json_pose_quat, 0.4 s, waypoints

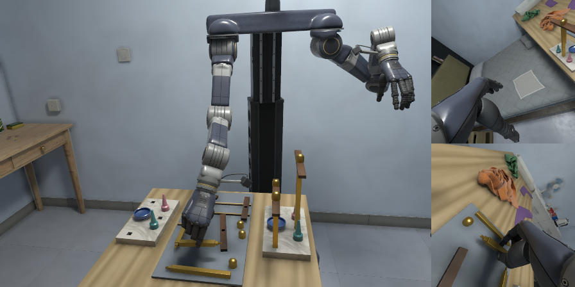R 676 -334 64, -5 -24 -97, 97 -23 0, 2, tips 15 34 125, 17 58 126, 6 45 63, -10 43 56, -22 42 51. L 373 329 347, 0 0 -100, -100 0 0, 96, tips 15 12 123, 21 -106 124, 4 -106 125, -13 -107 122, -28 -104 102. Base. Camera 1386 -288 605, -94 2 -34, 4 100 -5
{"right": {"position": [0.676, -0.334, 0.064], "rotation": [0.077, 0.779, 0.614, -0.095], "gripper": 0.002, "thumb": [0.015, 0.034, 0.125], "index": [0.017, 0.058, 0.126], "middle": [0.006, 0.045, 0.063], "ring": [-0.010, 0.043, 0.056], "little": [-0.022, 0.042, 0.051]}, "left": {"position": [0.373, 0.329, 0.347], "rotation": [0.000, -0.707, 0.707, 0.002], "gripper": 0.096, "thumb": [0.015, 0.012, 0.123], "index": [0.021, -0.106, 0.124], "middle": [0.004, -0.106, 0.125], "ring": [-0.013, -0.107, 0.122], "little": [-0.028, -0.104, 0.102]}, "base": [0.000, 0.000, 0.000]}

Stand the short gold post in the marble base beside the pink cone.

{"right": {"position": [0.676, -0.332, 0.065], "gripper": 0.000, "thumb": [0.017, 0.049, 0.119], "index": [0.019, 0.044, 0.121], "ring": [-0.010, 0.042, 0.057], "little": [-0.021, 0.042, 0.051]}, "left": {"position": [0.373, 0.331, 0.346], "rotation": [0.001, -0.707, 0.707, -0.002]}, "base": [0.000, -0.011, -0.034]}
